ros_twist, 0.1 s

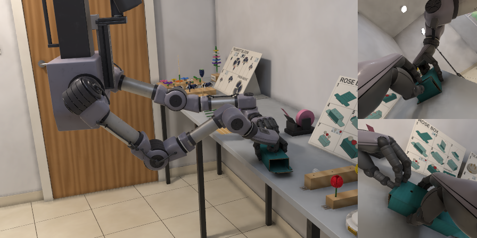R 690 -130 825, 21 22 -95, 98 2 22, 68, tips 14 5 124, 24 89 125, 5 88 125, -12 43 56, -28 40 51. L 689 -65 853, 13 -75 -65, -11 64 -76, 10, tips 15 -30 124, 21 -49 120, 5 -62 125, -12 -60 121, -30 -59 109. Base. Camera 321 -1599 1419, 2 96 -28, 100 -4 -6

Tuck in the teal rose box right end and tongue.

right_twist: {linear: {x: 0.000, y: 0.000, z: 0.000}, angular: {x: 0.00, y: 0.00, z: 0.00}}
right_gripper: {position: 0.053}
right_thumb: {thumb_x: 0.000, thumb_y: 0.000, thumb_z: 0.000}
right_index: {index_x: 0.000, index_y: 0.000, index_z: 0.000}
right_middle: {middle_x: 0.000, middle_y: 0.000, middle_z: 0.000}
right_ring: {ring_x: 0.000, ring_y: 0.000, ring_z: 0.000}
right_little: {little_x: 0.000, little_y: 0.000, little_z: 0.000}
left_twist: {linear: {x: 0.000, y: -0.004, z: -0.001}, angular: {x: 0.00, y: 0.00, z: 0.00}}
left_gripper: {position: 0.026}
left_thumb: {thumb_x: -0.002, thumb_y: 0.014, thumb_z: -0.002}
left_index: {index_x: 0.001, index_y: -0.031, index_z: 0.002}
left_middle: {middle_x: 0.000, middle_y: 0.000, middle_z: 0.000}
left_ring: {ring_x: 0.000, ring_y: 0.000, ring_z: 0.000}
left_little: {little_x: 0.001, little_y: -0.021, little_z: 0.000}
cmd_vel: {linear: {x: 0.000, y: 0.000}, angular: {z: 0.00}}
